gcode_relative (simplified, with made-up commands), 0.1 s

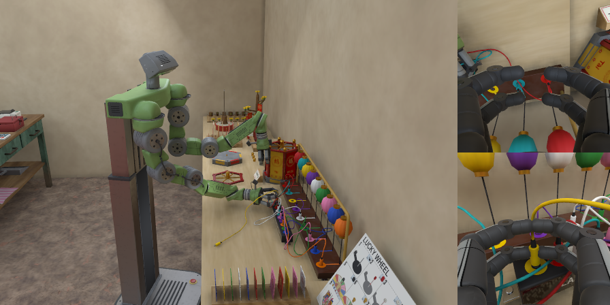R 618 131 78, 99 -10 4, -9 -99 -4, 0, tips 18 -7 130, 18 4 130, -18 11 128, -18 -11 129. L 524 336 182, 14 4 -99, -1 100 4, 21, tips 18 18 131, 18 -19 131, -18 -18 131, -18 18 131. Base. Camera 738 -1773 1019, -18 92 -34, 98 19 0

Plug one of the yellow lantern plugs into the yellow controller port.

T1 G91 G1 X0.1 Y0.2 Z-0.9
T2 G91 G1 X-0.6 Y-0.3 Z0.4 A0.0 B0.0 C0.0 S20.8
